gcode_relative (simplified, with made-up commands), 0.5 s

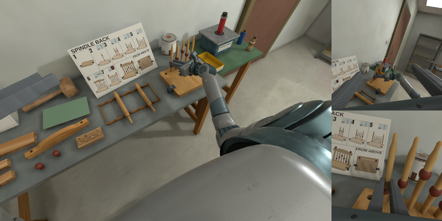R 739 -478 103, 93 16 -34, 17 -99 0, 13. L 478 65 456, 38 -92 -7, -82 -37 44, 128. Base. Camera 114 -38 706, 48 -30 -83, -53 -85 0

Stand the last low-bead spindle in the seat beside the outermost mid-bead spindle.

T1 G91 G1 X-1.4 Y-1.1 Z1.9 A0.2 B-1.4 C-0.1 S0.1
T2 G91 G1 X-0.5 Y-0.5 Z0.2
